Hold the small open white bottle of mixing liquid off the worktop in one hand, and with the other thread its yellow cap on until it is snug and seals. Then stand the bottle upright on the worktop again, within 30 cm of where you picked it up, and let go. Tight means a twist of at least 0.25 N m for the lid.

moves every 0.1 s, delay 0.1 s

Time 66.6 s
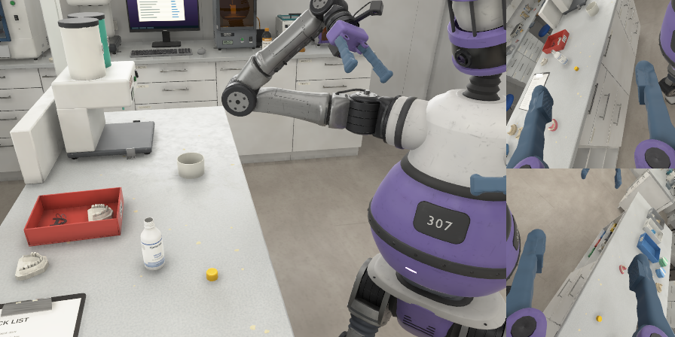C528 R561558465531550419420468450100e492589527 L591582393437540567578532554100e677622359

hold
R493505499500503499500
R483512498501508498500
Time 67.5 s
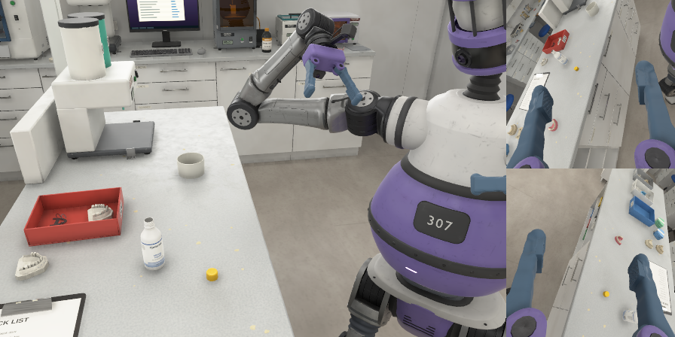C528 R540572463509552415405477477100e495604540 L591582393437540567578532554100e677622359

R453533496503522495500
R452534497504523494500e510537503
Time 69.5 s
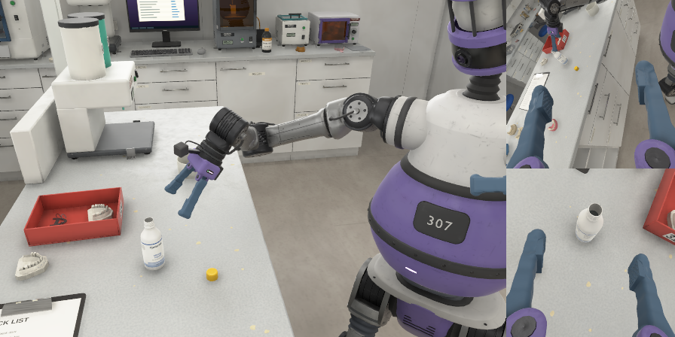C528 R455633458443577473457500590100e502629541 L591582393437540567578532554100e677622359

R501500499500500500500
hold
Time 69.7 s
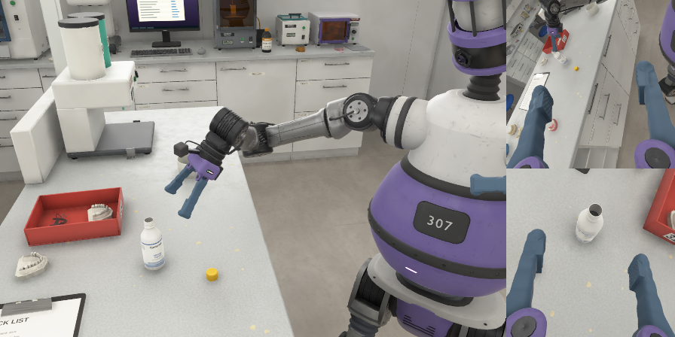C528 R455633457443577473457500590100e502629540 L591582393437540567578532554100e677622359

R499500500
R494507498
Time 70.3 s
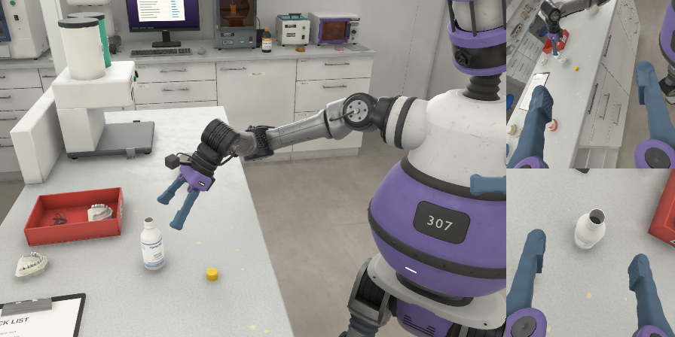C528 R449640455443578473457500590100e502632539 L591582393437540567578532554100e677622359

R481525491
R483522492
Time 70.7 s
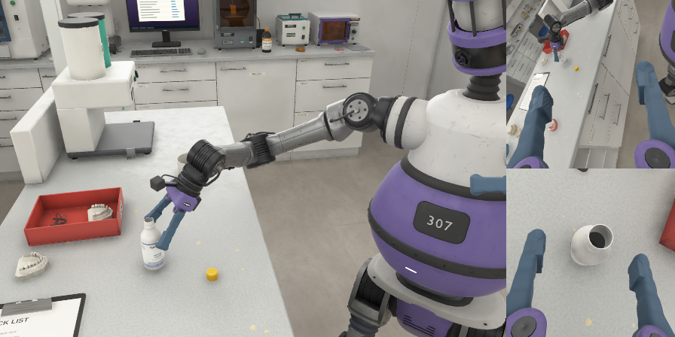C528 R441651451443578473457500590100e503635535 L591582393437540567578532554100e677622359

R491512495
R494507498
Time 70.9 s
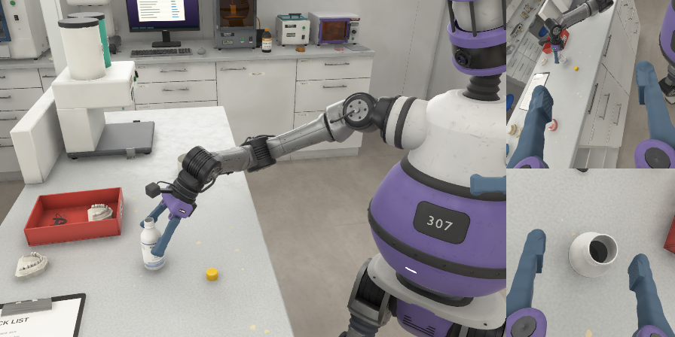C528 R438654449443578473457500590100e504637533 L591582393437540567578532554100e677622359

hold
hold
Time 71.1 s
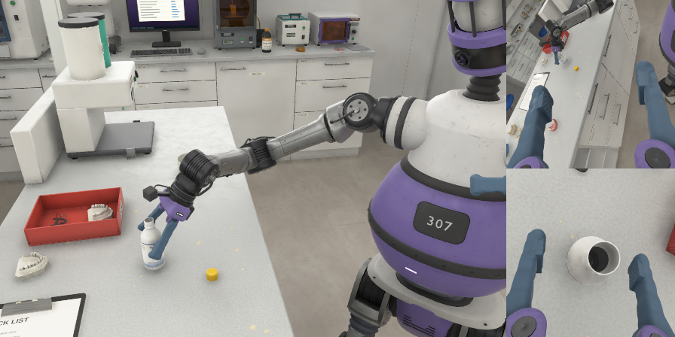C528 R437655449443577473457500590100e504638532 L591582393437540567578532554100e677622359

hold
R500500500500500500460
R500500500500500500460
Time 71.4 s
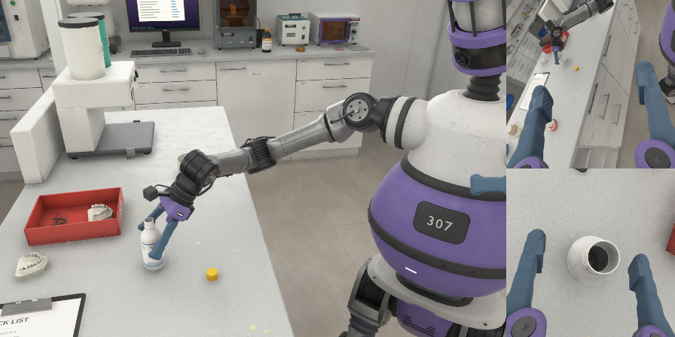C528 R438655449443577473457500590100e504638532 L591582393437540567578532554100e677622359

R500500500500500500460
R500500500500500500460
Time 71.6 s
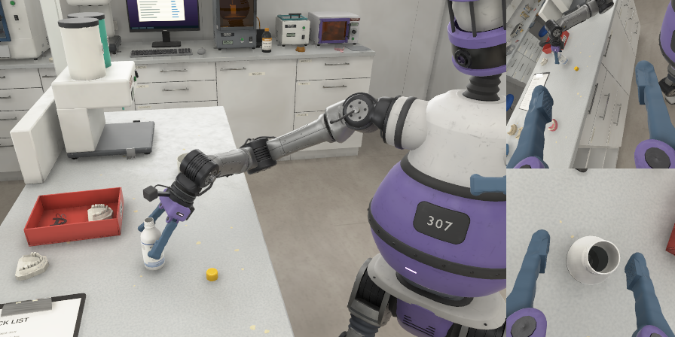C528 R438655449443577473457500590081e504638532 L591582393437540567578532554100e677622359

R500500500500500500460
R500500500500500500460
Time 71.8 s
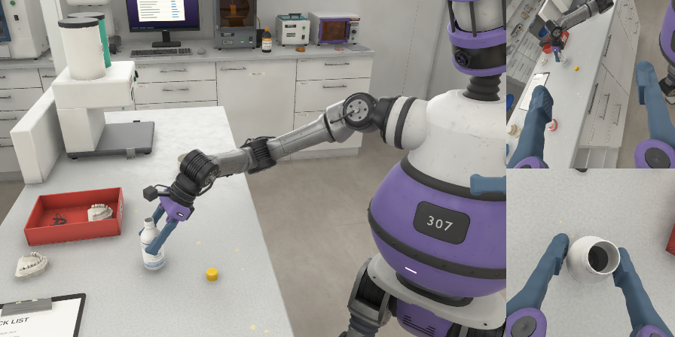C528 R438655449443577473457500590047e504638532 L591582393437540567578532554100e677622359

R500500500500500500490
R500500500500500500490
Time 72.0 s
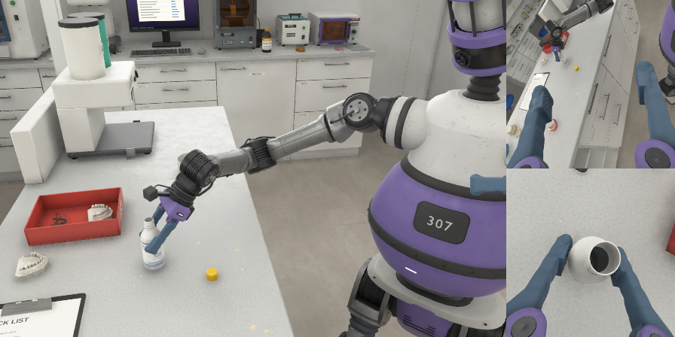C528 R438655449443577473457500590044e504638532 L591582393437540567578532554100e677622359

R500499500500500500490
R500492500 L496505501501499500500
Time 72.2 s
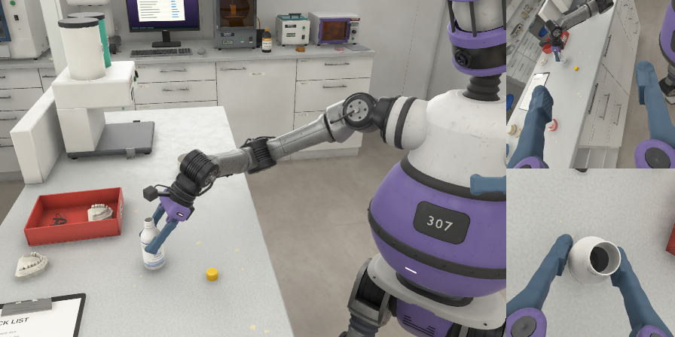C528 R438655449443577473457500590044e504638532 L591582393437540567578532554100e677622359

R500482500 L491511502502497500500
R502470499 L485518503504495500500
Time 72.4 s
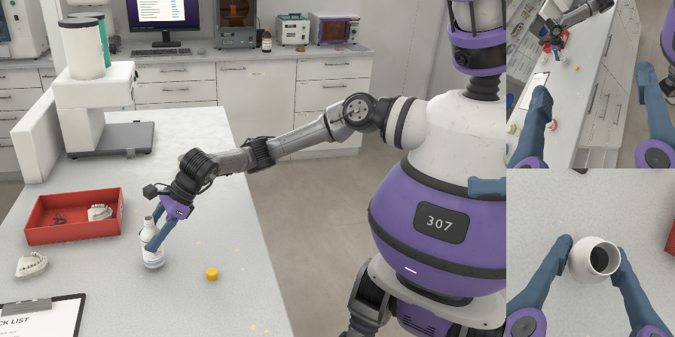C528 R438654449443577473457500590044e503638532 L591583393437540567578531555100e677622359

R506462497500498500500 L481522504505493500500
R521468488500490500500 L476528505505492500500
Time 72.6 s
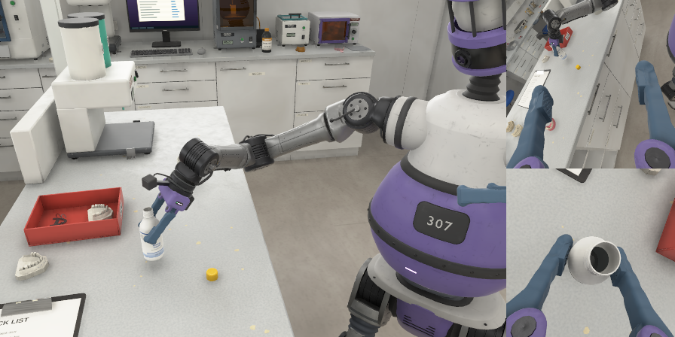C528 R438646449443577473457500590044e502636531 L586588394434537565575529560100e677625360

R538479478500482500500 L473533506506491501500
R548489472500478500500 L470536506507490501500
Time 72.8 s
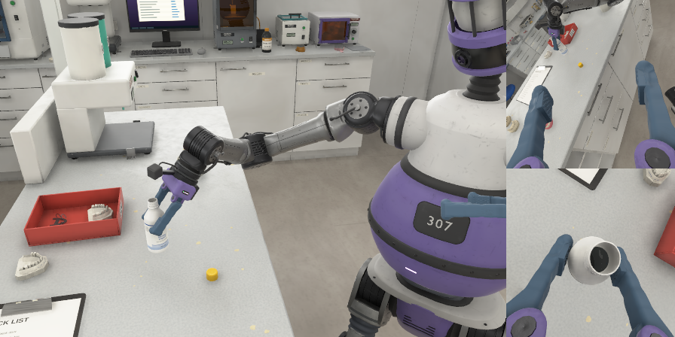C528 R444640446446577467448500586044e501633530 L581594395430535562571527565100e677629361

R552496470500476500500e503506497 L468537506508489500500
R554501470500475499500e504509495 L467538506508489500500
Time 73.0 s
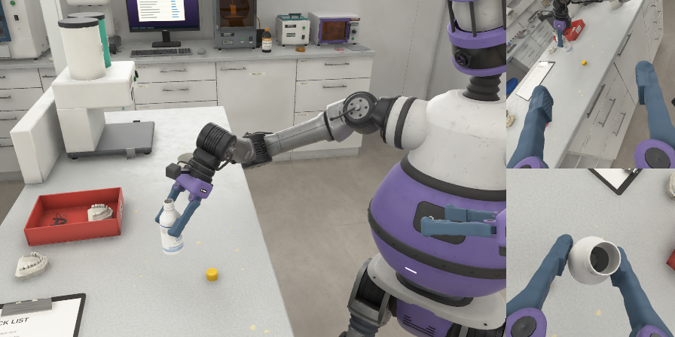C528 R455638439452577459435499576044e501633530 L574602396425531558565523572100e677635364

R554502470500474499500e502507493 L467539507507489501500
R555502470500474499500e502508489 L468539507507488500500
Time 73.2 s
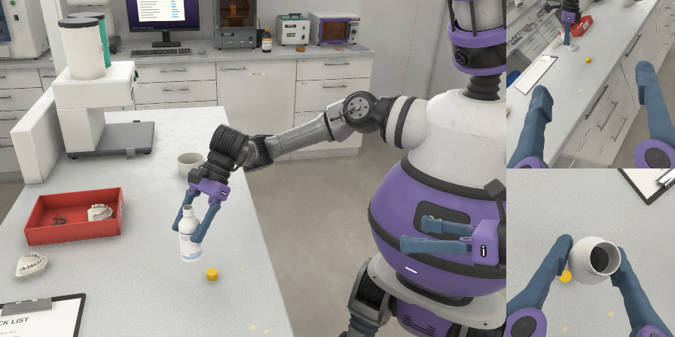C528 R467638433461578451422500562044e501635529 L566611398420527554559519578100e676641367

R555501470499475500500 L468538506508488500500
R553500471499476500500 L468538506508489501500
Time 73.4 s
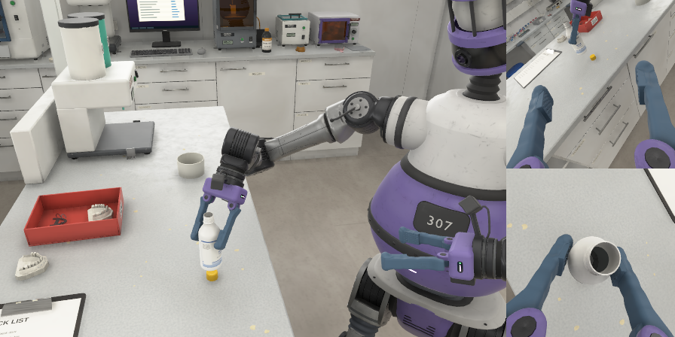C528 R479638427471578444411500546044e502637526 L559619399416525548552514584100e675646371

R549500474500477499500 L467539506507489500500
R543501477500479499500 L466538506507489500500
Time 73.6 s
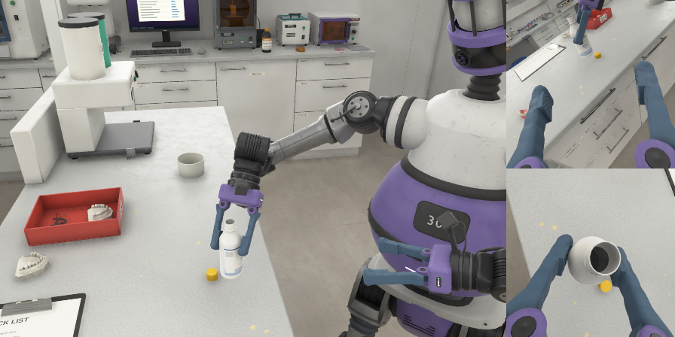C528 R487638422478577440406499534044e502638523 L554626400413522544547510588100e673651375

R539501479499482499500 L464535507507490500500
R534500482499485500500 L462530509505492500500
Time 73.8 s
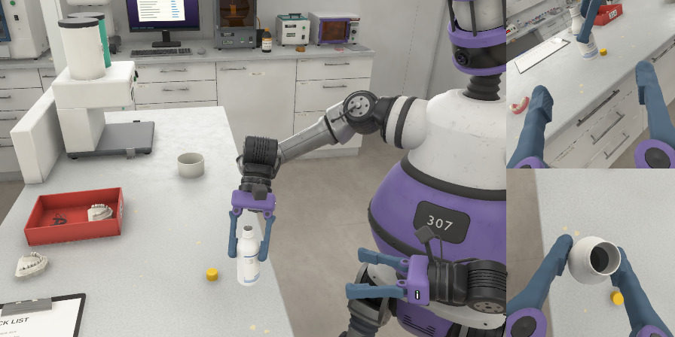C528 R499639416491578438401500515044e502639518 L544636402409519537538504592100e670656380

R528500485500487500500 L460523511503494500500
R522500489500489500500 L460516512502496500500
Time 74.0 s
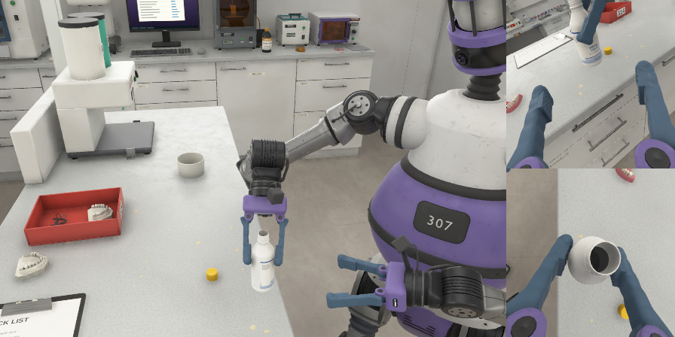C528 R506639412497577437400500504044e503640514 L536642404407518533534501594100e664659385

R517500491500492500500 L462511512
R511500495500495499500 L465507511
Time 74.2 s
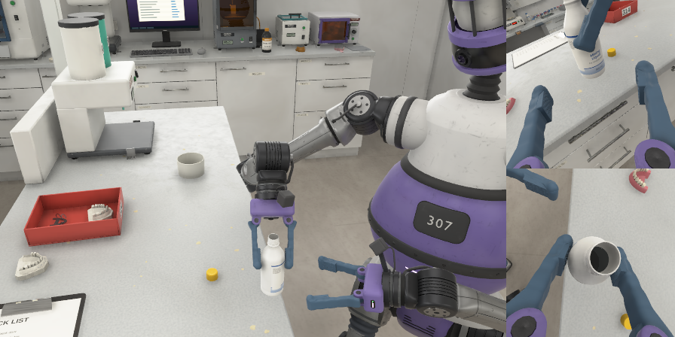C528 R511639410502577437400500496044e503641511 L527645407407517531532500595100e657660389

L469505509
L474505508
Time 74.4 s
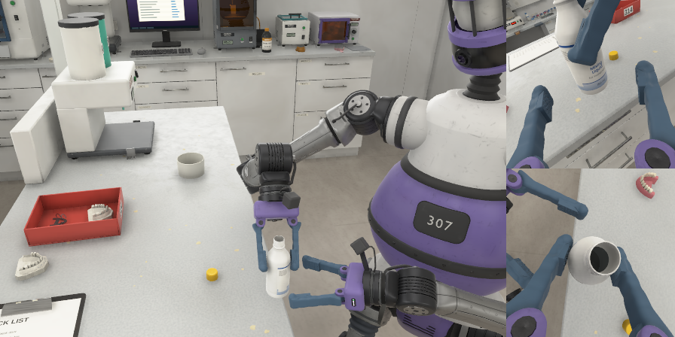C528 R513639409504578437400500494044e503641510 L522646409407517531532500595100e650659392

L477504507
L481503505
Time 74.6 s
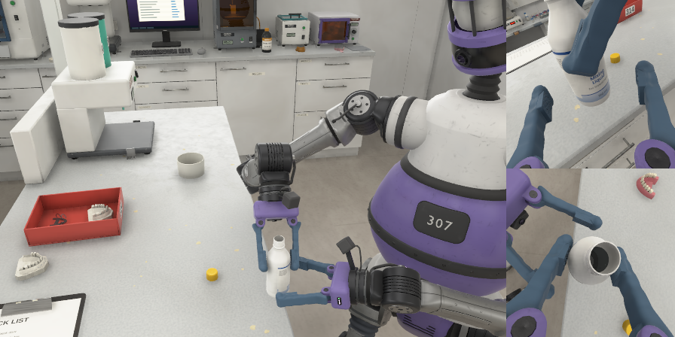C528 R513639409505577437400501493044e503641510 L514648411407517531532500595100e645658394

L485502504
L492501503
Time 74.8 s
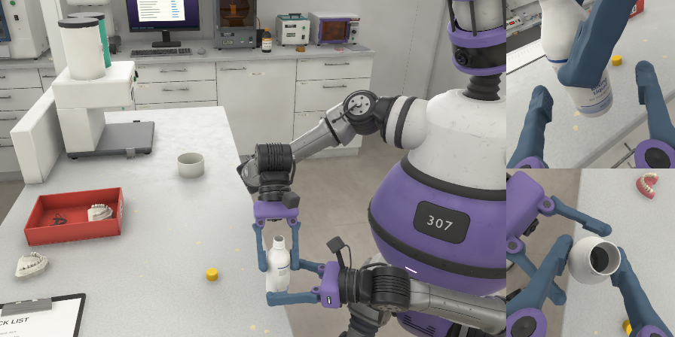C528 R513639409505577437400501494044e503641510 L510648412407517531532500595100e641657395

hold
hold
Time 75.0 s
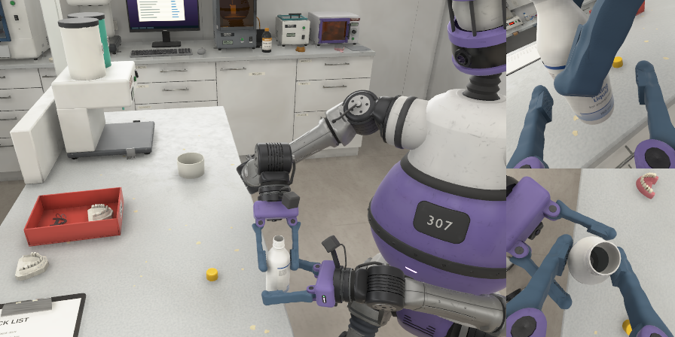C528 R512639409505577437400501494044e503641510 L509648413407517531532500595100e639656396

L499501498500500500460
L498501498500500500460
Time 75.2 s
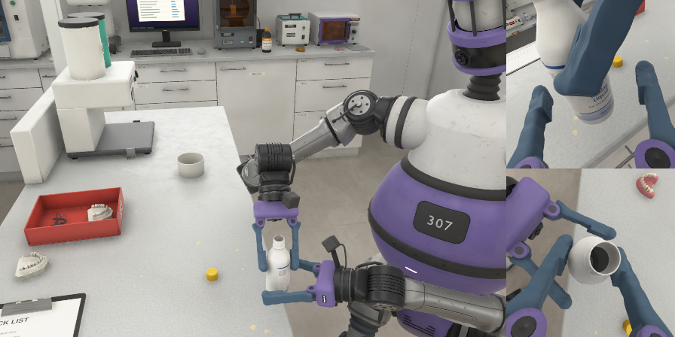C528 R513639409505577437400501494044e503641510 L509648413406517531531500595100e639656396

L498500499500500500460
L500499500500500500460
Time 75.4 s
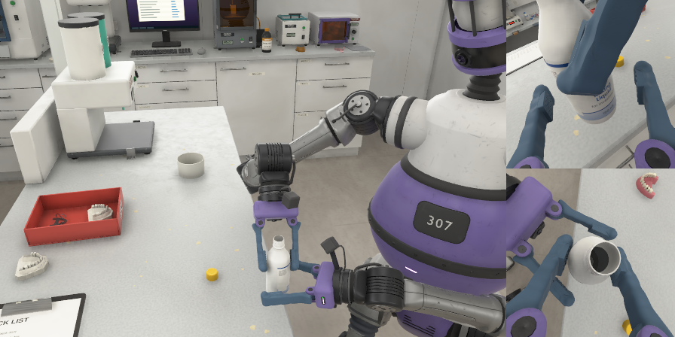C528 R512639409505577437400501494044e503641510 L508649413407517531531500595088e639656396

L500499500500500500460
L500500500500500500460
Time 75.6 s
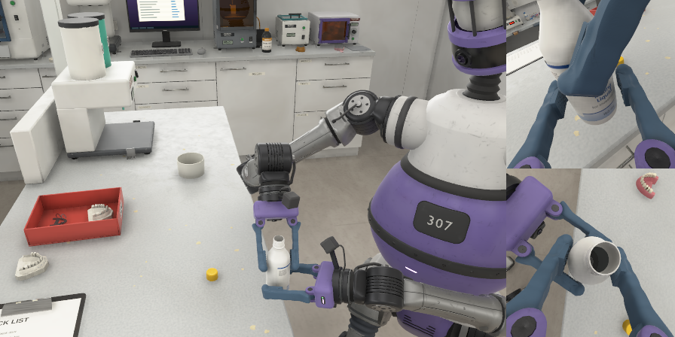C528 R513639409505577437400501494044e503641510 L509649413407517531531500595055e639656396

L500500500500500500460
L500500500500500500490
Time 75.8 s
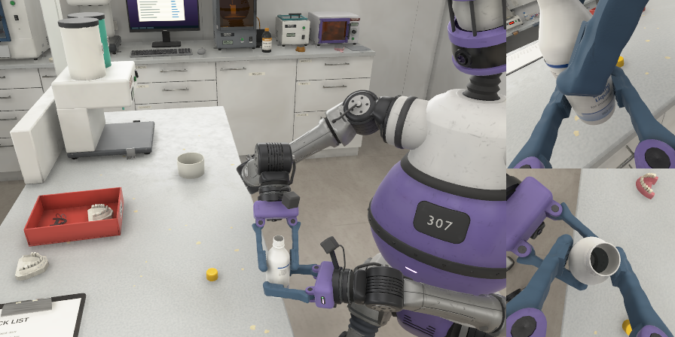C528 R512639409504577437400500494043e503641510 L508649413407517531532500595041e638656396

L500500500500500500490
L500500500500500500490
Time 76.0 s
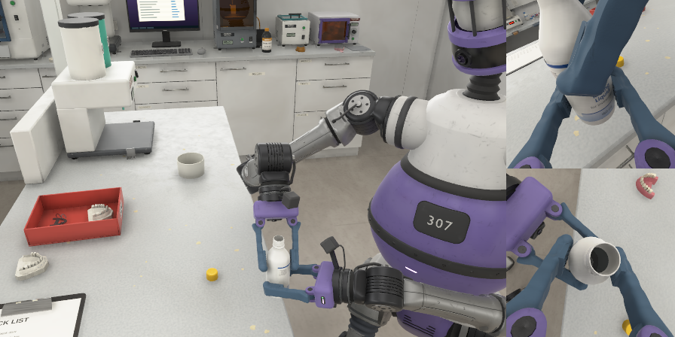C528 R512639409504577437400500494043e503641510 L508649413407517531532500595041e638656396

hold
hold
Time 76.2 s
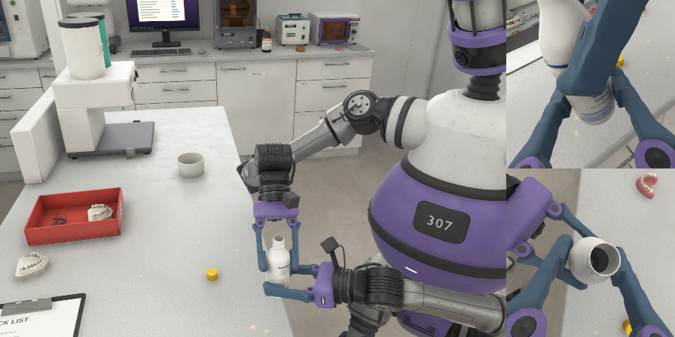C528 R512639409504577437400500494044e503641510 L508649413407517531532500595041e638656396

hold
R501500500500500500526
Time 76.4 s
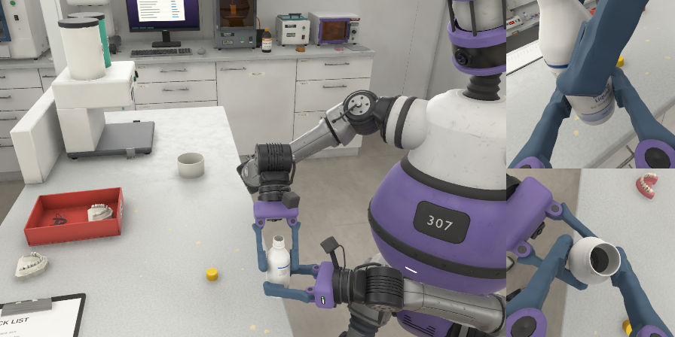C528 R512639409504577437400500494044e503641510 L508649413407517531532500595040e639656396

hold
hold
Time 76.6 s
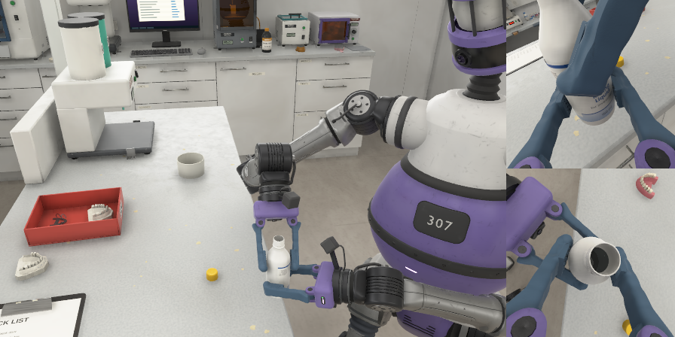C528 R513639409504577437400500494044e503641510 L508649413407517531532500595040e639656396

L500499500
hold
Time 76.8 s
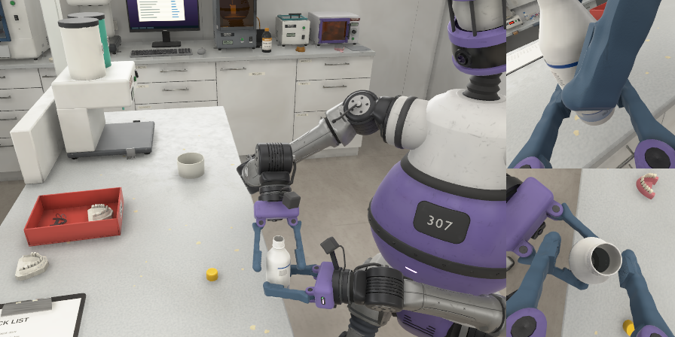C528 R513639409504577437400500494070e503641510 L508649412407518531531500595040e639656396

hold
R499496503e500501500
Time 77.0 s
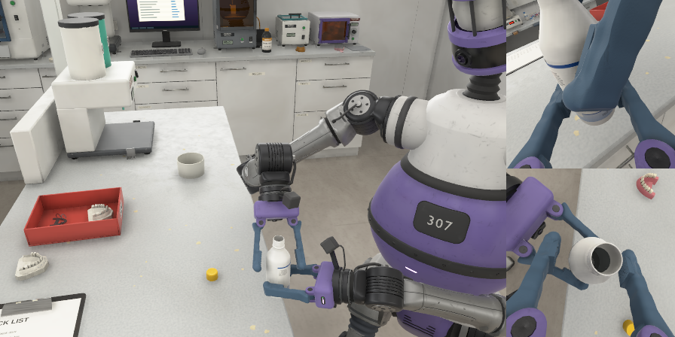C528 R513639409504577437400500494070e503641510 L508649412407517531531500595040e639656396

R499488510e498498503
R499479518
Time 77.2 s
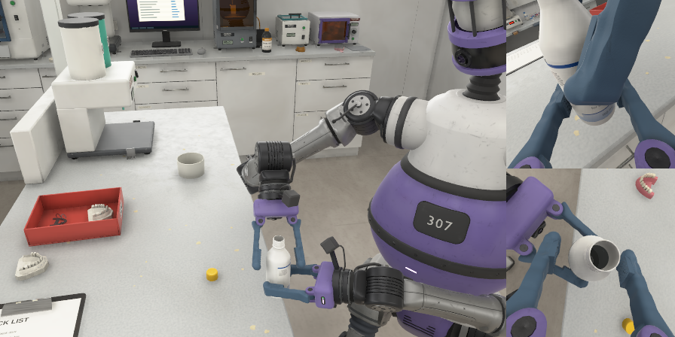C528 R512637410504577437400501494070e503641510 L508649412407517531532500595040e639656396

R498471524501498501500
R493475526503492502500
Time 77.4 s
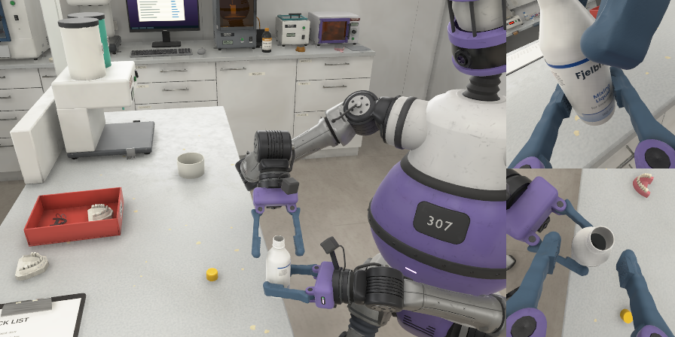C528 R512632414504577437400500493070e502639511 L508649412407517531532500595040e638656396

R487487523505483503500
R483499519507476503500
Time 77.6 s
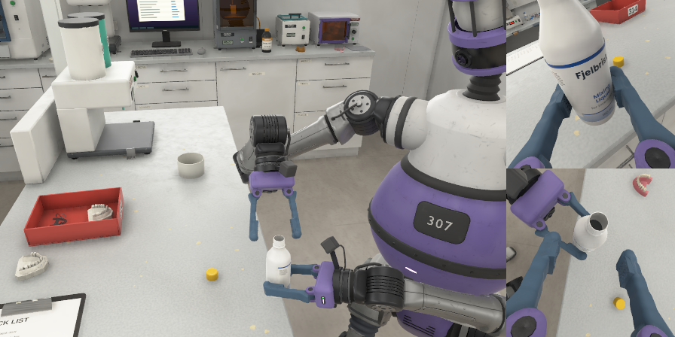C528 R510627420508579439401498485070e500636514 L509649412407517531532500595040e638656396

R481506515509473503500
R482510512509473504500e494486497
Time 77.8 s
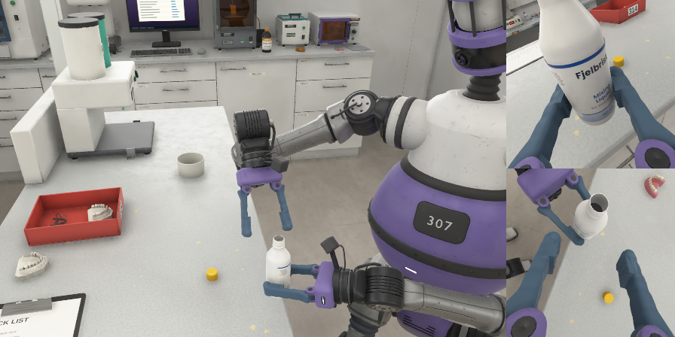C528 R507627423515582444404497471070e498632516 L509649412407517531531500595040e639656396

R482511511508473505500e492481497
R481512511508474505500e491477499
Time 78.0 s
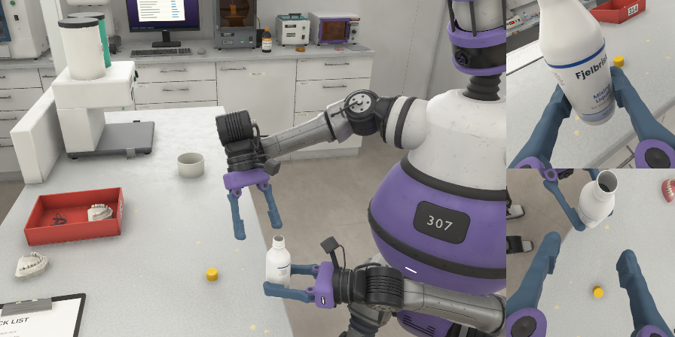C528 R502630426525587456415497447070e497630515 L508649412407517531531500595040e639656396

R481513511508474506500e491474500
R482516511506474507500e492475501
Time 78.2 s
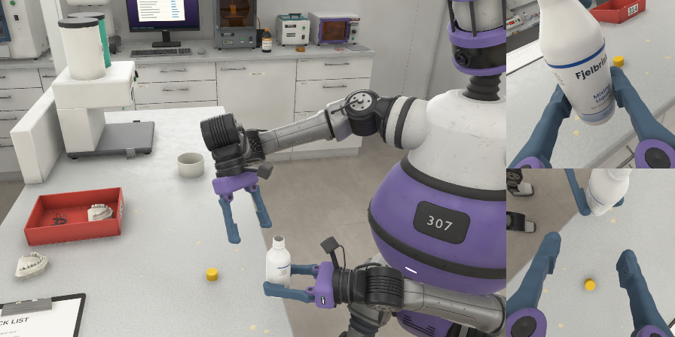C528 R498633429529590467428498431070e495625515 L508649412407517531531500595040e639656396

R483520510505474509500e496486500
R483523509503474511500e498492499
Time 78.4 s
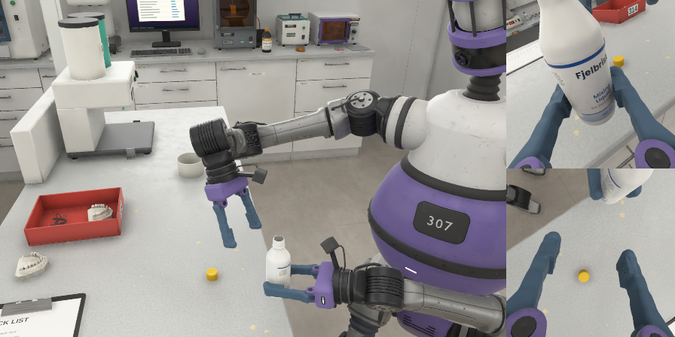C528 R494637431529593477443498418070e493619515 L509649412407517531531500595040e638656396

R483524508503474512500e498491501
R483524509503475512500
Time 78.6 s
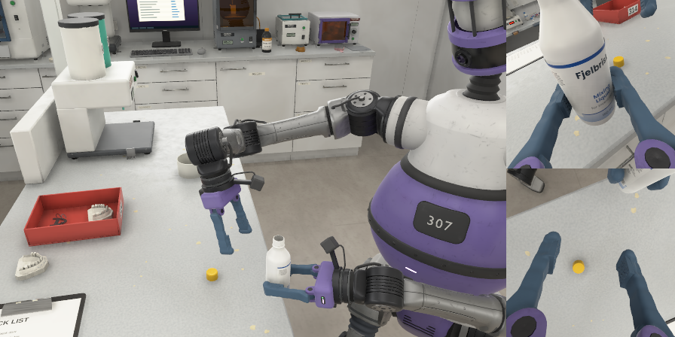C528 R491641432527595483456496410070e493617515 L508649412407517531531500595040e638656396

R483523509502475512500
R484523508502476511500
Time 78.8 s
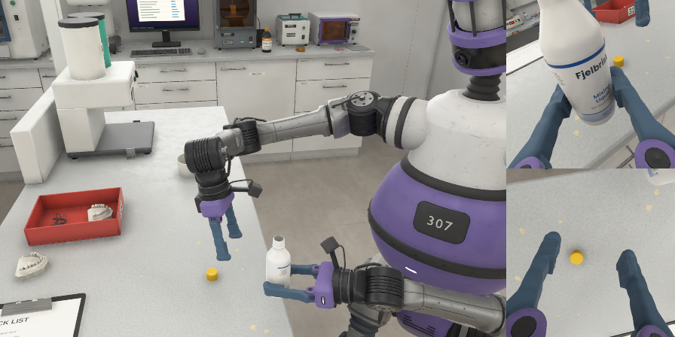C528 R487647435519598491479495402070e493616515 L508649412407517531531500595040e638656396

R485521507502478510500
R487518506502481509500
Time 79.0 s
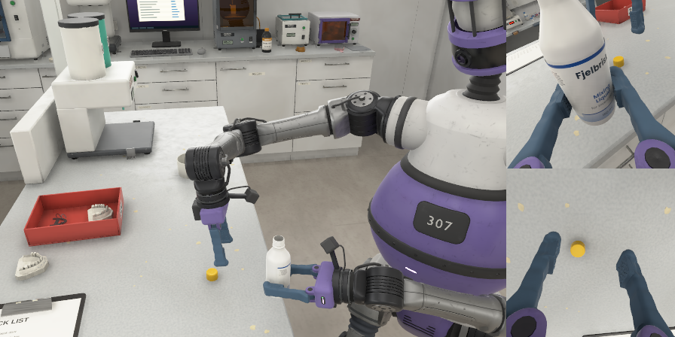C528 R483652437513599495498495400070e493616515 L508649413407517531532500595040e638656396

R489515506502483508500
R491513505501485507500
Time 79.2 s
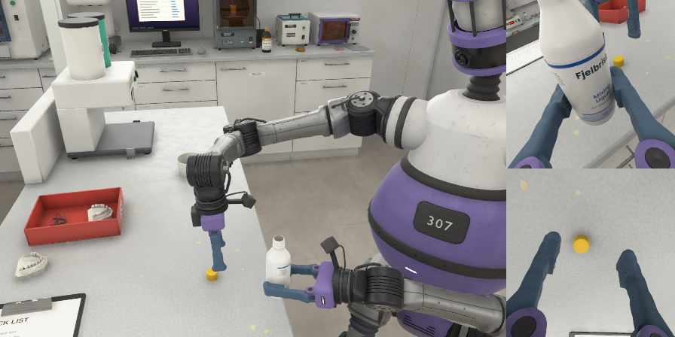C528 R480656438507600498512497401070e493617516 L508649412407517531532500595040e638656396

R492511504501488506500
R494507503501492504500
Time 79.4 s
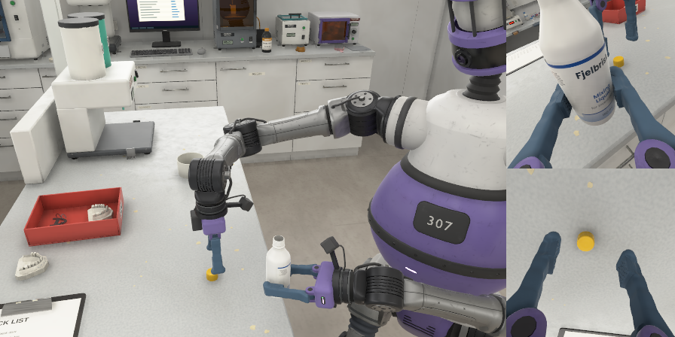C528 R478659439502600499523499403070e493617517 L508649412407517531532500595040e638656396

hold
R500501500
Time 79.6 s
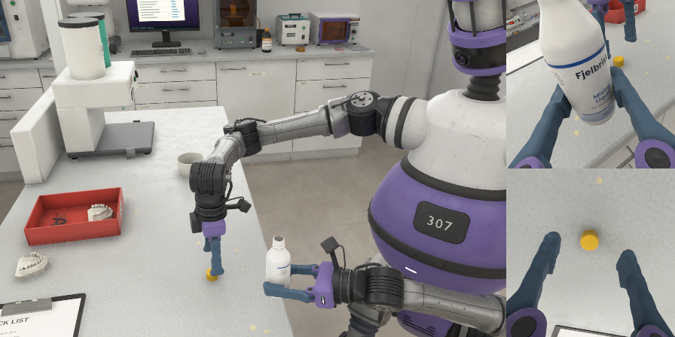C528 R477660439500600500527500404070e493617517 L508649412407517531532500595040e638656396

hold
hold
